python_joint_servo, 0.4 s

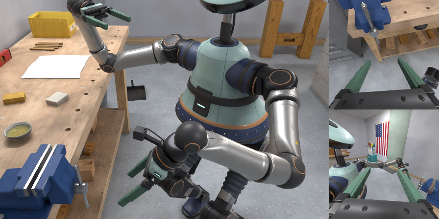R joints 63 47 2 98 -43 90 -17, 341 -210 1206, -4 100 -7, 100 4 -5, 80. L joints 68 35 -43 87 -104 82 -12, 582 134 919, 40 -50 -77, -79 -62 0, 80. Torso joints 207. Camera 841 534 1461, -58 -60 -55, -72 69 0
right.servo_j([1.094, 0.813, 0.032, 1.716, -0.747, 1.567, -0.305])
right.gripper.move(0.080)
left.servo_j([1.187, 0.609, -0.754, 1.526, -1.819, 1.431, -0.202])
left.gripper.move(0.080)
torso.move(0.207)

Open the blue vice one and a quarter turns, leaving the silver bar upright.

finish()
